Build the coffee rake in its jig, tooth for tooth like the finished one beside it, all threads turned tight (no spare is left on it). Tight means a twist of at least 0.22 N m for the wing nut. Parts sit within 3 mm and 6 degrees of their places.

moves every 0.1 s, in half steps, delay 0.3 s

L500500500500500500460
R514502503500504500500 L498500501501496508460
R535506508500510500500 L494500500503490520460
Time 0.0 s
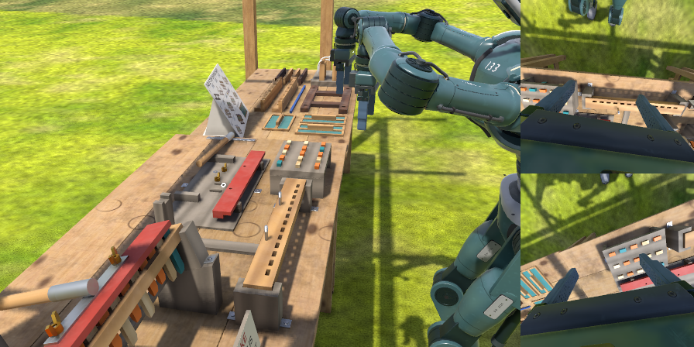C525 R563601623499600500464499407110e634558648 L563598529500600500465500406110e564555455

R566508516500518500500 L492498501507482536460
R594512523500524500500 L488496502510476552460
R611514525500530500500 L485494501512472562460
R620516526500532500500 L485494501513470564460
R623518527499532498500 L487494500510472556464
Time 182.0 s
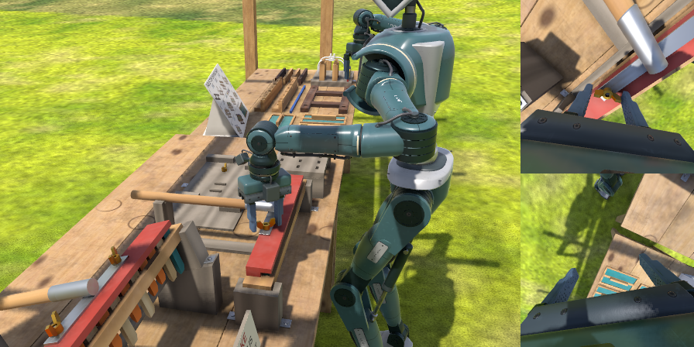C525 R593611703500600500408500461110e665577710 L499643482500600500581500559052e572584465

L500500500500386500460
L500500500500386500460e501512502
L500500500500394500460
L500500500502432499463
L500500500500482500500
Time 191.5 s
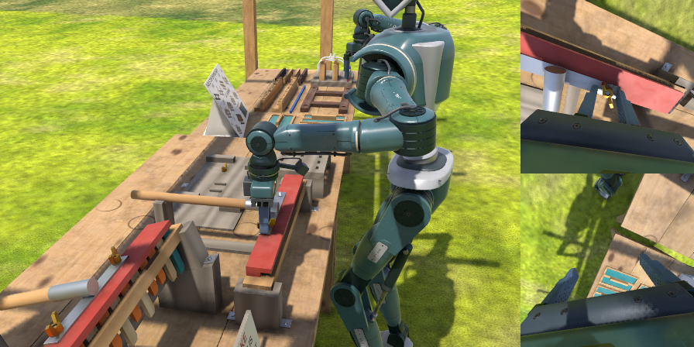C525 R593611703500600500408500461110e665577710 L499643481500600500489500401034e571580465

L482450573500458500500e458500501
L471480602500440500500e437498504
Re502496499 L470506620500428500500
L466516628500422500500
L468522627502422499500
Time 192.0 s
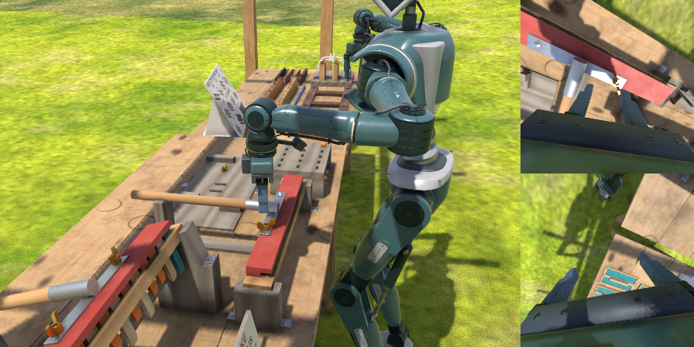C525 R593611703500600500408500461110e665577710 L497630491500600499509499400058e564580465

L467520629503422501500
L468524627503424501500
L468526627503424501500
L468528627502424499500
L468528627502422499500
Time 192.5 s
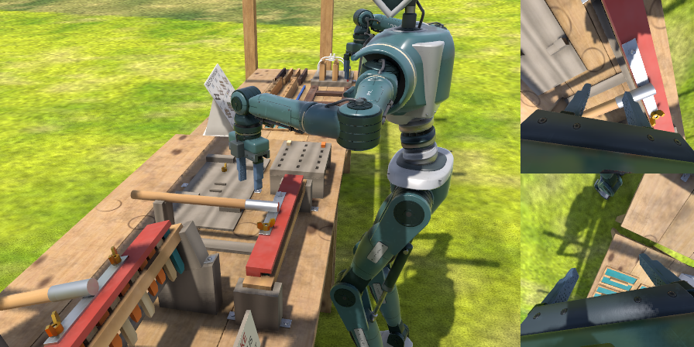C525 R593611703500600500408500461110e665577710 L488635525500600499571499429058e537576473

L466528628502422499500
L466526628503424501500
L468526627501424502500
L468526627501422502500
L465526626503424501500e440506616
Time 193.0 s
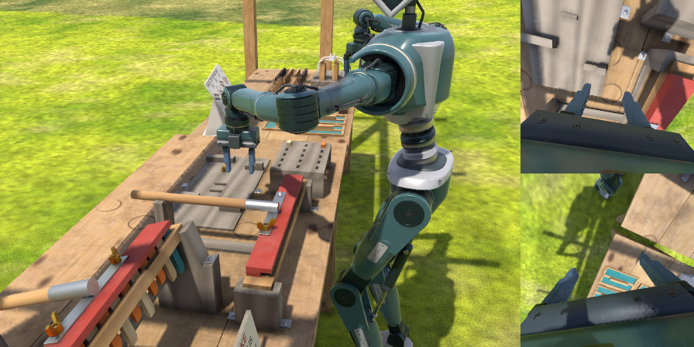C525 R593611703500600500408500461110e665577710 L480642558501600499600499490058e510575495

L466526628503424501500
L465524626500422500500
L467526625500422500500
L467528625503424501500
L468530622503424501500
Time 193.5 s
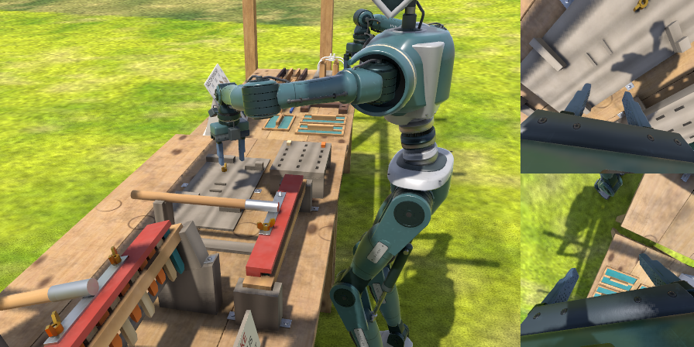C525 R593611703500600500408500461110e665578710 L472649592500600500583500556058e495578527

L469534612500428500500
L478542580500450500500
L487548539501476502500
L491532510
hold
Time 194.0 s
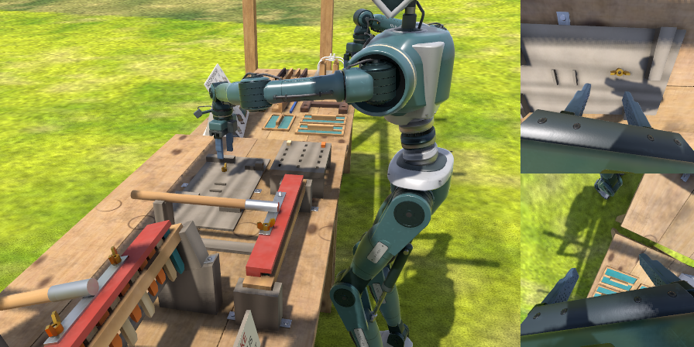C525 R593611703500600500408500461110e665578710 L464657623501600499531500595058e496585560

hold
hold
L499522498500496500500
L497542499500494500500
L499548498
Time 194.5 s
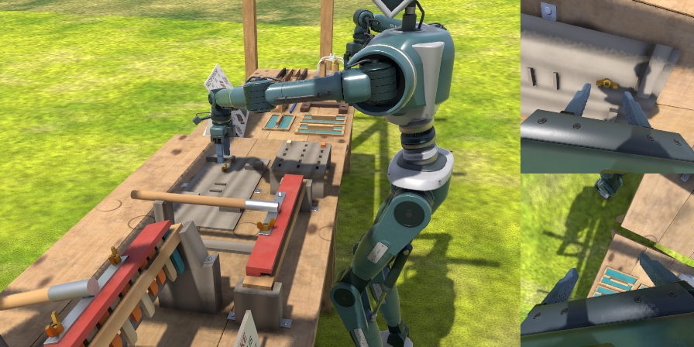C525 R593611703500600500408500461110e665578710 L463662626500600500526500597058e497588562

L499540498500498500460
L500524500502498499460
L500508500500500500460
L498500501500500500460
L500500500500500500490
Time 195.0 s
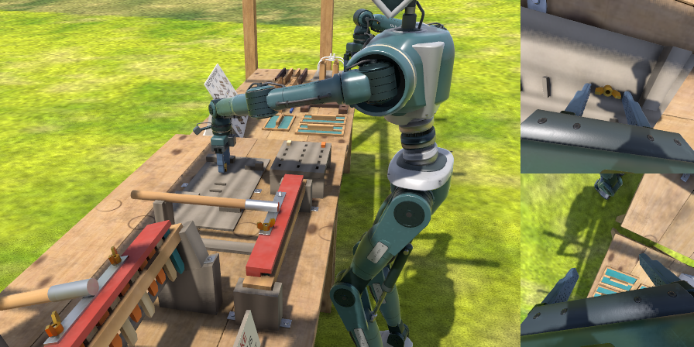C525 R593611703500600500408500461110e665578710 L463672625500600500522500598048e499593564

L500500500500500500490
L500496500501500502490
L500486500
L500470500500500500500
L500450500
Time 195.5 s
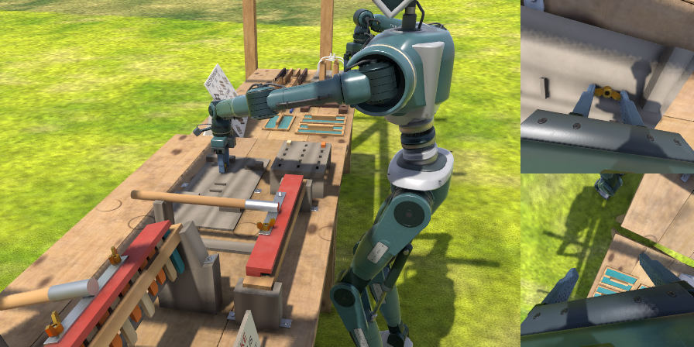C525 R593611703500600500408500461110e665578710 L463672626500600500522500597043e499593564

L502436495500498500500
L514428467500480500500
L528428437500460500500
L540444406499442498500
L550462388499430498500
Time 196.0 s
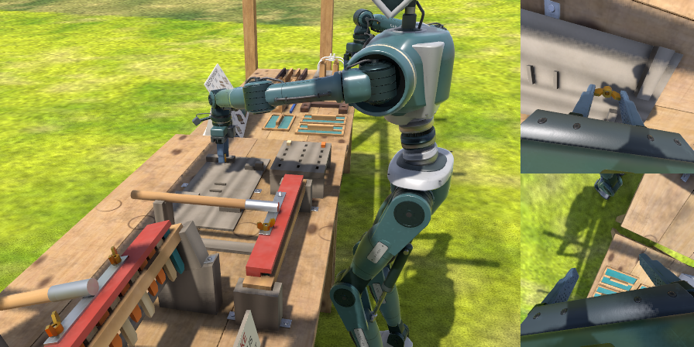C525 R593611703500600500408500461110e665578710 L464659623499600500517500599043e495585557

L554472380499426498500
L557474377499424498500e522474368
L555474377499424498500
L556474379499422498500
L555474377499422498500
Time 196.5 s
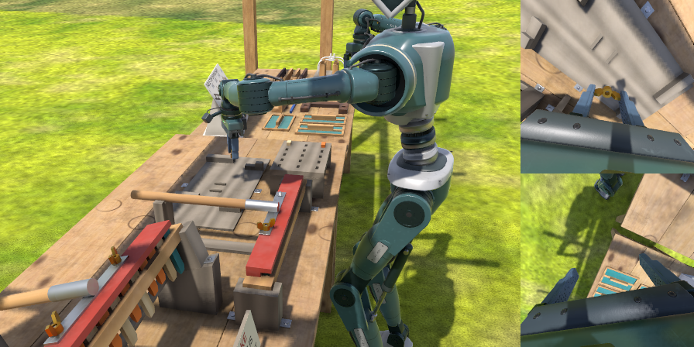C525 R593611703500600500408500461110e665577710 L476647595499600501458499591043e496577524

L555474377499424498500
L555474377499424498500
L555474377499422498500
L555474377499422498500
L555474377499424498500
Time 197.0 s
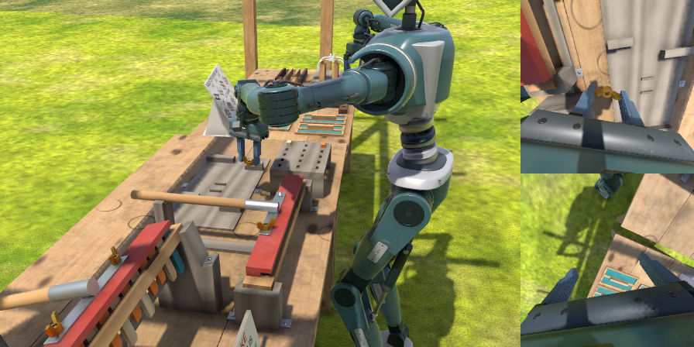C525 R593611703500600500408500461110e665577710 L491640564499600500410499543043e512575492

L556476379499424498500
L552484387499426498500e639518438
L537508420499448498500
L521530454499472498500
L508528480
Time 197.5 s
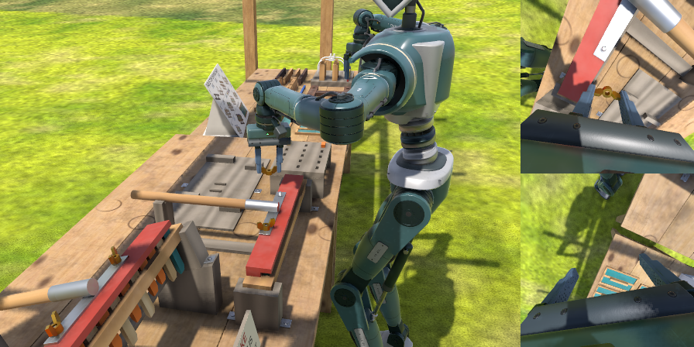C525 R593611703500600500408500461110e665577710 L505634533499600500403499476043e545577469

hold
hold
hold
L504502488
L509504478
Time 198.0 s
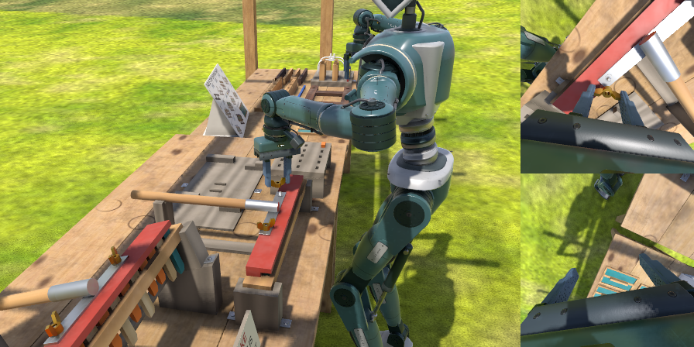C525 R593611703500600500408500461110e665578710 L508638527500600500407500464043e553578467

L511504477
L507504485
L504504492
L499504498
L498504501
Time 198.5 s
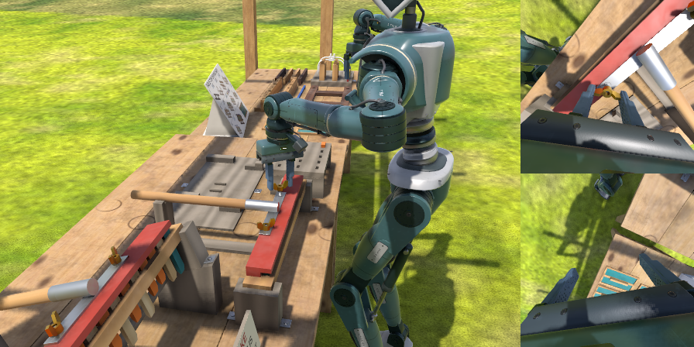C525 R593611703500600500408500461110e665578710 L509639523500600500407500464043e558578466

L499504503
L499506503
L499506503
L500508500
L500506500
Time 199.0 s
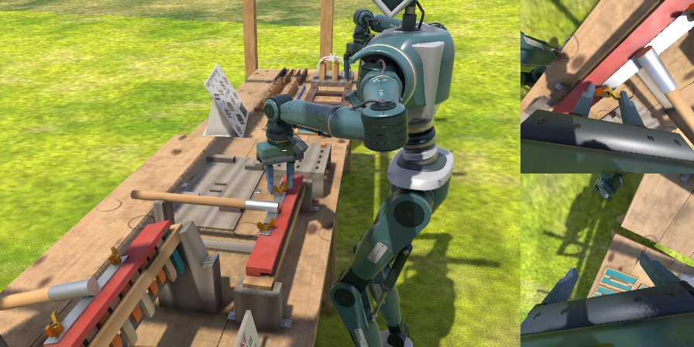C525 R593611703500600500408500461110e665578710 L509640523500600500407500464043e558577466

L500504500
hold
hold
L500502500500548500500
L500502500500598500500e504500499
L500502500498622501500
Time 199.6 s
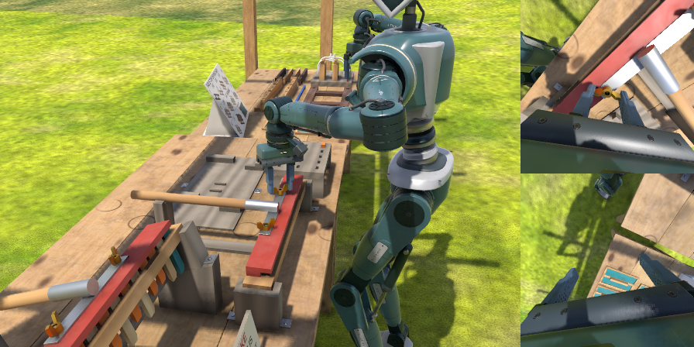C525 R593611703500600500408500461110e665578710 L509641523500600500407500464043e557577466

L500502500498624501500e500500500
L498502501500622500500
L498504501500624500500
L498504501498626501500e500498500
L498502501500624500500
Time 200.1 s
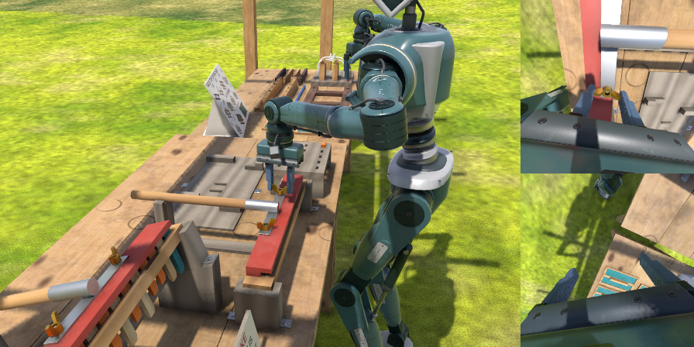C525 R593611703500600500408500461110e665578710 L509641523500600500419500559043e557577466

L498502501500622500500
L498502501498624501500e498498501
L498502501500624500500
L498502501500624500500
L499502503499624503500e497496499
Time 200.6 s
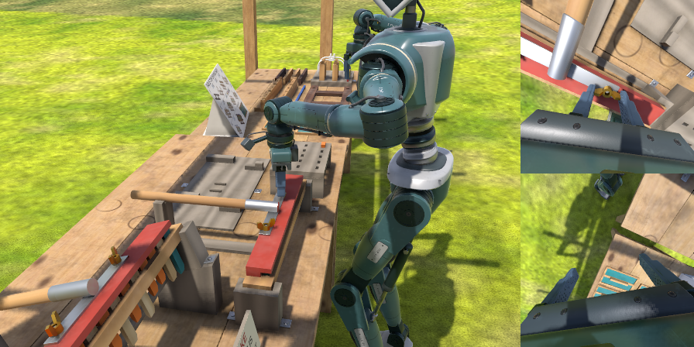C525 R593611703500600500408500461110e665577710 L509641523501600500528500596043e557576466

L499502503500622500500
L499502503500624500500e496500500
L499502503500624500500
L499502503500624500500e497500499
L499502503500624500500
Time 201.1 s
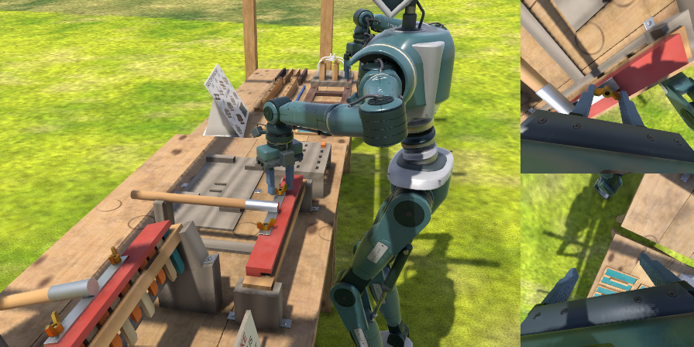C525 R593611703500600500408500461110e665577710 L509641522501600500596499528043e557575466

L499502503500624500500
L499502503500624500500e497500499
L499502503500624500500
L501502502498624501500
L501502502498626501500e499500498
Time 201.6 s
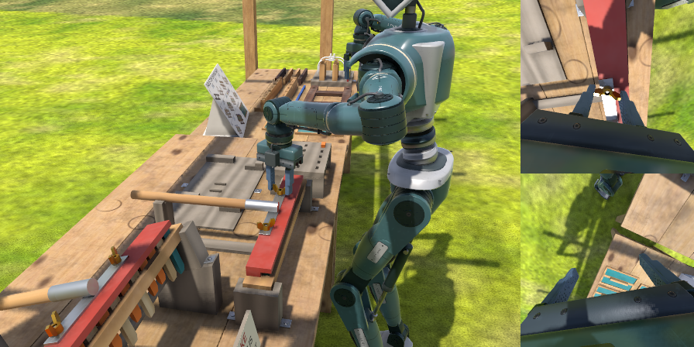C525 R593611703500600500408500461110e665577710 L509641523501600500559499419043e556574466

L501502502500624500500
L501502502500622500500
L501502502498616501500
L501502502498576501500
hold
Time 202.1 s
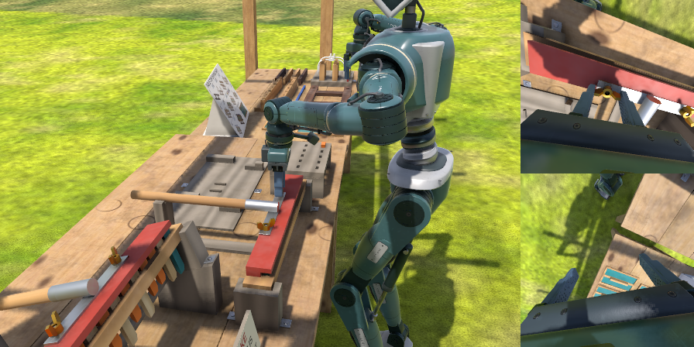C525 R593611703500600500408500461110e665577710 L509641523500600500464500407043e557573466

L500500500500506500500
hold
hold
L500502500500488500510
L500502500500474500509e498510501
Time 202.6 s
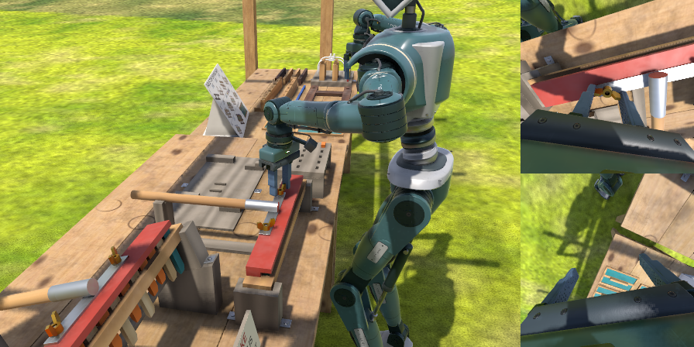C525 R593611703500600500408500461110e665577710 L509641523500600500435500424043e557573466

L500500500500454500500
L500500500500434500500
L500500500500410500500
L501500502500394500500e496502501
L500500500500386500500
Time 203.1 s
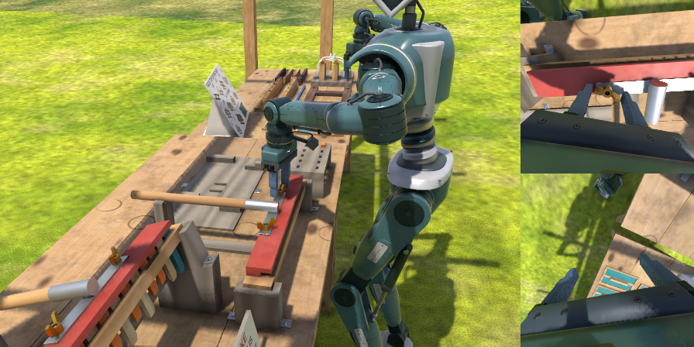C525 R593611703500600500408500461110e665577710 L509642523500600500463500407052e557574466

L500502500500384500500e499506498
L500502500502380499500
L500500500503380501500
L500500500500380500500e501502497
L500502500500380500500
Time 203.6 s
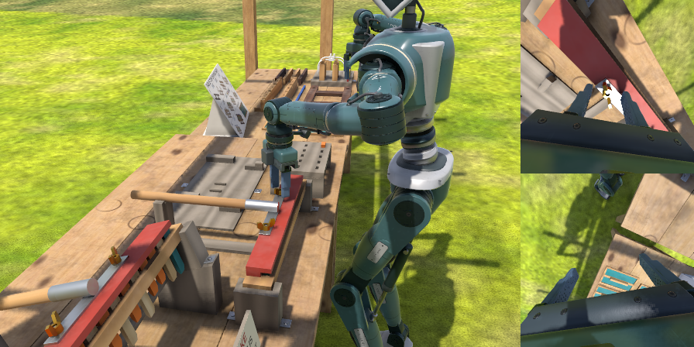C525 R593611703500600500408500461110e665577710 L509642523500600500559500419052e556574466

L500502500500382500500e501506497
L500500500500382500500
L500500500502382499500
L500502500503382501500e503504497
L500502500500384500500
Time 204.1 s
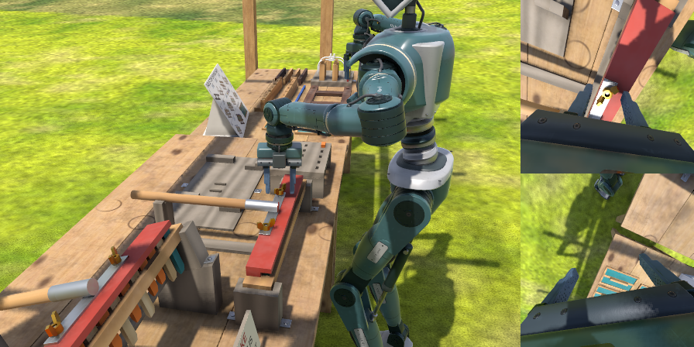C525 R593611703500600500408500461110e665578710 L509642523501600500599500515052e556575466

L500500500500382500500e499506498
L500500500500382500500
Re499502498 L500500500500380500500e504506499
L500502500500382500500
L500502500501384502500
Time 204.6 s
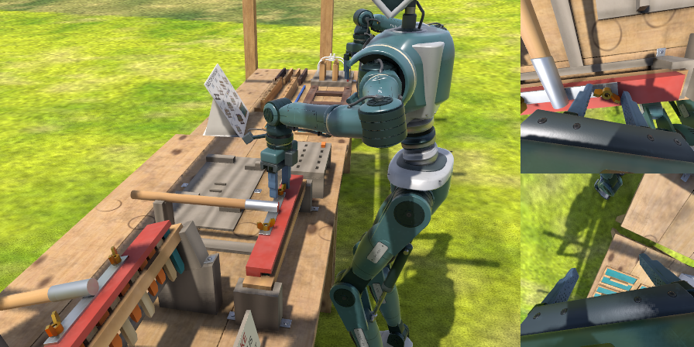C525 R593611703500600500408500461110e665578710 L509642523500600500535500594052e557576466

L500502500500382500500e504504499
L500500500502382499460
L498500501502380499460e502508499
L500502500500388500460
L500500500500430500462
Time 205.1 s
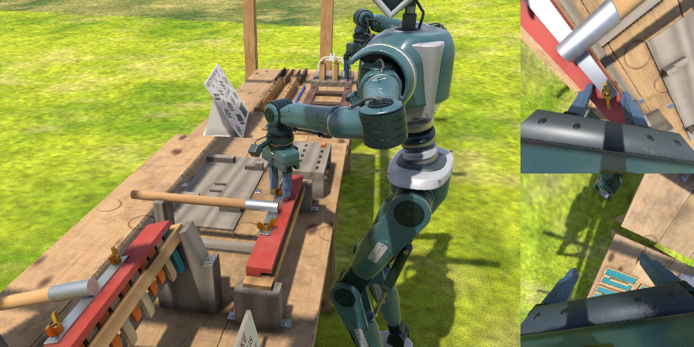C525 R593611703500600500408500461110e665578710 L509643523500600500434500575047e557577466

L500500500500480500500
L500500500500544500500
L498500501500590500500e500500500
L498500501500612500500
L498500501500618500500
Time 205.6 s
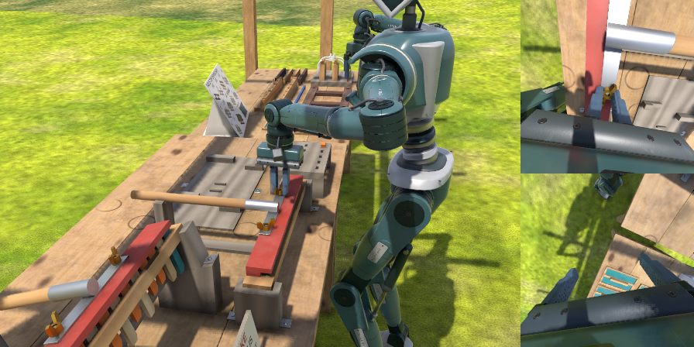C525 R593611703500600500408500461110e665578710 L509643523500600500410500544016e557577466

L498500501498620501500e500498500
L498500501499618503500
L498500501501618502500
L498500501500616500500e499498503
L498500501500618500500
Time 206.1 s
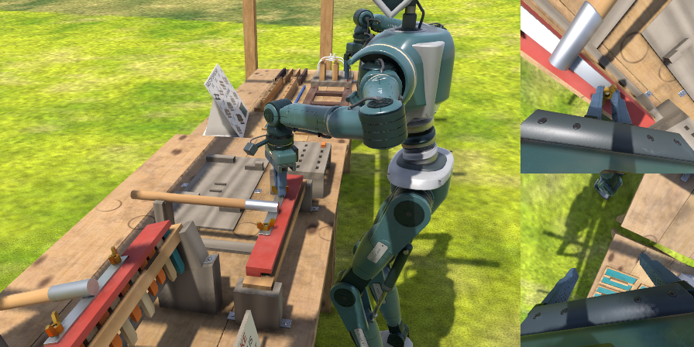C525 R593611703500600500408500461110e665578710 L509643523500600500493500600016e557576466

L499500503500618500500
L499500503500618500500e497498499
L499500503500618500500
L499500503500618500500
L499500503500616500500e497500499
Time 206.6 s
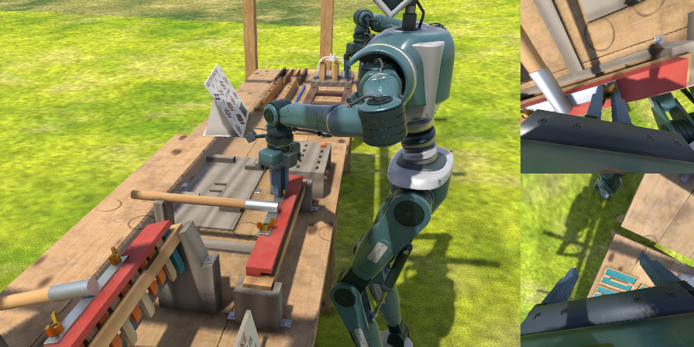C525 R593611703500600500408500461110e665578710 L509643522501600500583499556016e556575466

L499500503500618500500
L499500503500618500500
L499502503500620500500e497498499
L499502503500618500500
L501502502500616500500
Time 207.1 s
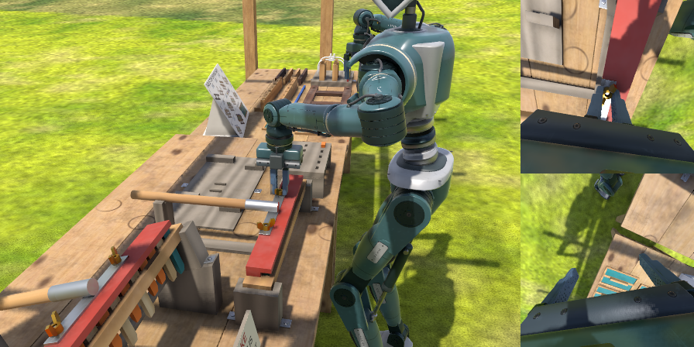C525 R593611703500600500408500461110e665578710 L509643522501600500589499455016e556574466

L501502502500618500500e498498501
L501502502498616501500
L501502502498616501500
L501502502500618500500e498500501
L501502502500612500500
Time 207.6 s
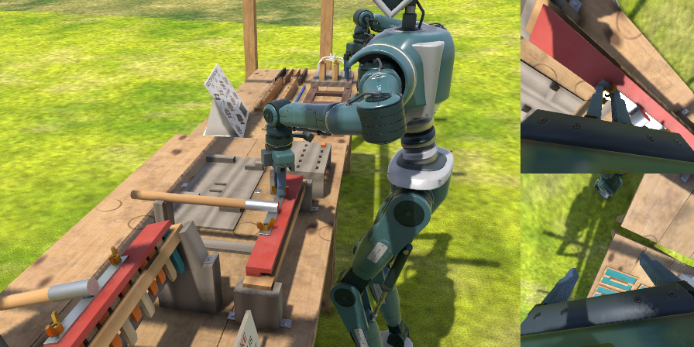C525 R593611703500600500408500461110e665578710 L509643523500600500504500400016e556573466

L501502502500570500500
L501500502500528500500
hold
hold
L500500500500488500536
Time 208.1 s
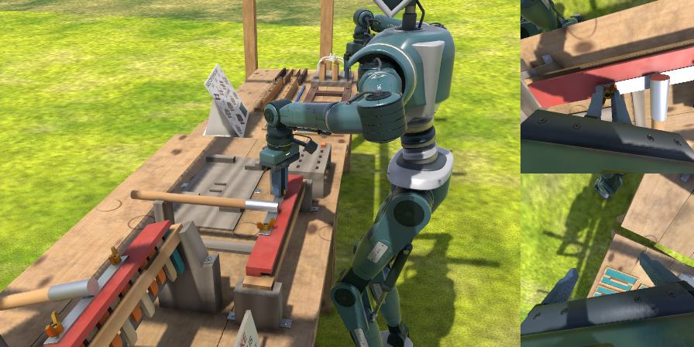C525 R593611703500600500408500461110e665578710 L509643523500600500435500424016e556573466

L500500500500472500500
L500500500500452500500
L500500500500434500500e498506501
L500502500500410500500
L500500500500388500500
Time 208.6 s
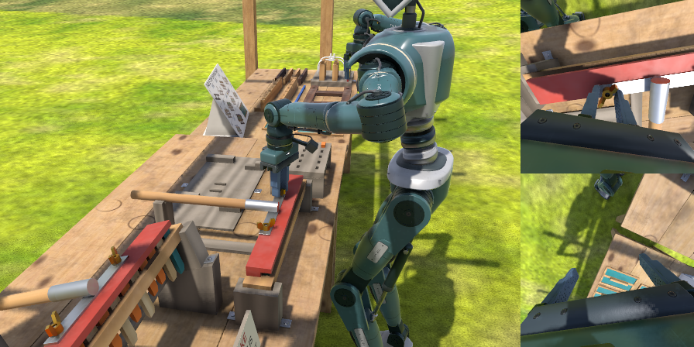C525 R593611703500600500408500461110e665578710 L509643523500600500451500413036e556573466

L500500500502378499500e500508500
L500500500502378499500
L500500500500376500500
L500500500500374500500e501502497
L500500500501376502500
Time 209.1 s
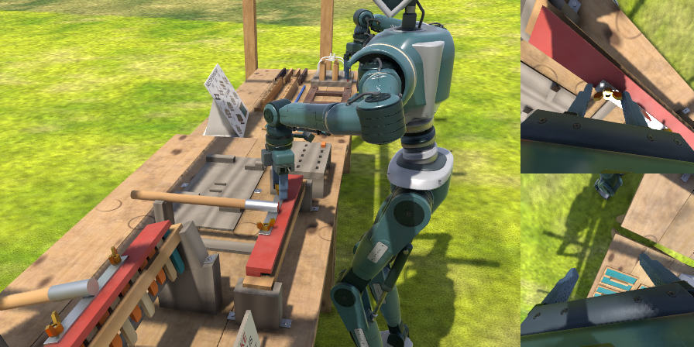C525 R593611703500600500408500461110e665578710 L509643523500600500543500410052e556574466

L500500500501376502500
L500500500502378499500e501506497
L500500500502376499500
L500500500500376500500
L500500500500376500500e501504497
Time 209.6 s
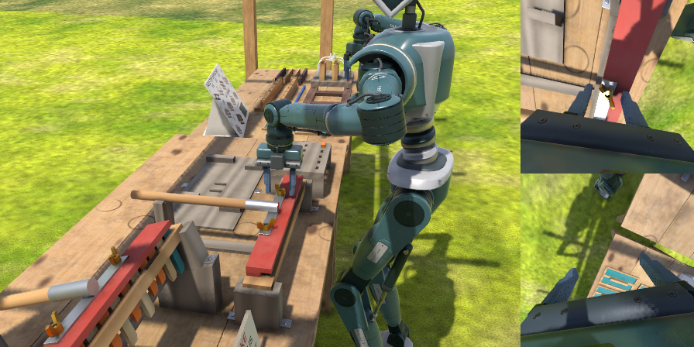C525 R593611703500600500408500461110e665578710 L509643523500600500600500501052e556575466

L500500500500376500500
L500500500502376499500e504508499
Re502492499 L500500500502378499500
L500500500500376500500e504506500
L500500500500376500500
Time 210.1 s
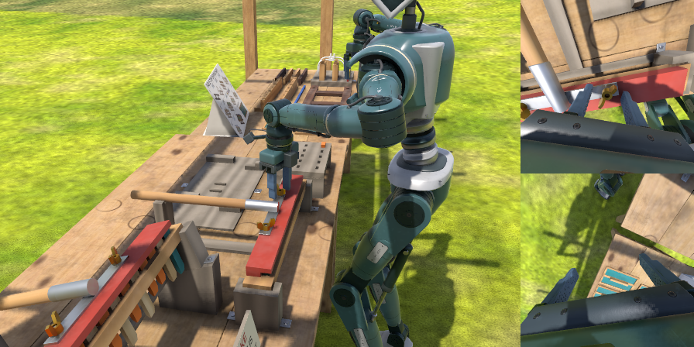C525 R593611703500600500408500461110e665578710 L509643523500600500542500591052e557576466

L500500500500376500500
L500500500500376500500e501506502
L500500500500378500500
L500500500500374500500
L500500500500374500460e500504500
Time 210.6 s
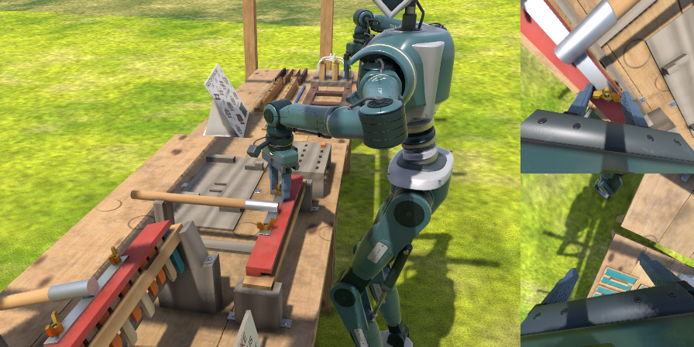C525 R593611703500600500408500461110e665578710 L509643523500600500437500578052e557577466

L501500502501376502460
L500500500503384501460
L499500498502426499461
L499500498500480500500e501508502
L500500500500544500500
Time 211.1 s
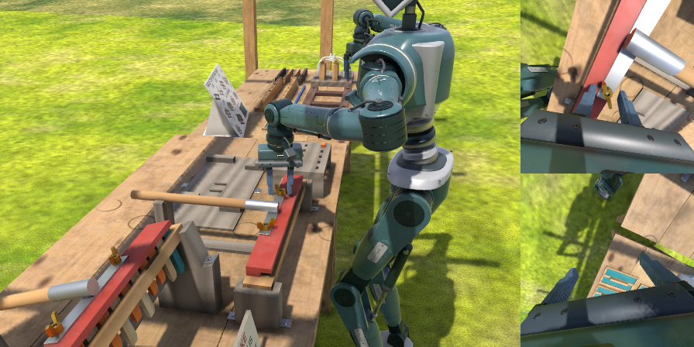C525 R593611703500600500408500461110e665578710 L509643523499600500402499478030e557577466

L500500500500594500500
L500500500498618501500e498496501
L500500500498622501500
L498500501498622501500
L498500501498622501500e498498501
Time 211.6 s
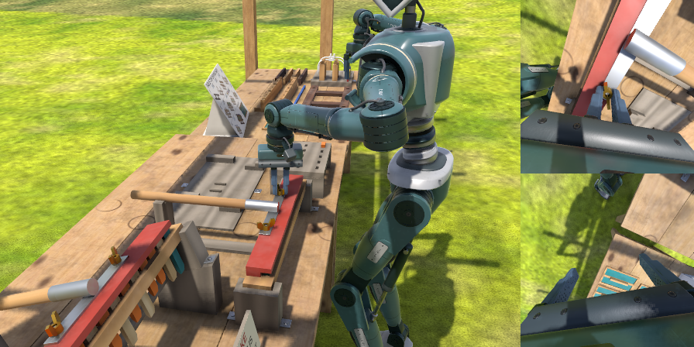C525 R593611703500600500408500461110e665578710 L509643523500600500402500521016e557577466

L498500501500622500500
L498500501500622500500
L498500501500624500500e502498499
L498500501501624502500
L498500501501622502500
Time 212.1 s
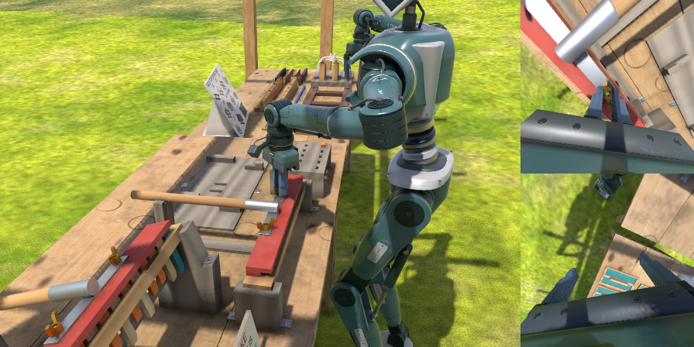C525 R593611703500600500408500461110e665578710 L509643523500600500475500597016e557576466

L498500501498622501500e501498502
L499500503498622501500
L499502503500622500500
L499502503500622500500e497496499
L499502503500622500500
